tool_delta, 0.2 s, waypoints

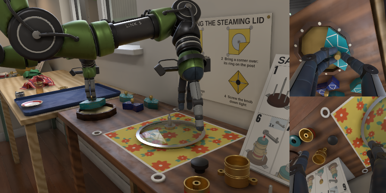R 99 221 626, 0 100 0, -7 0 100, 126, tips 0 -75 146, 12 74 147, -12 74 147. L -258 298 1160, -2 100 -2, -6 2 100, 5, tips 0 14 144, 12 -9 146, -12 -7 146. Base. Camera 368, -2 26 96, 100 7 0

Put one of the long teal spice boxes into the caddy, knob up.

R500500500 L499500506500500500495t500487494i500513494m500510495 B500500500
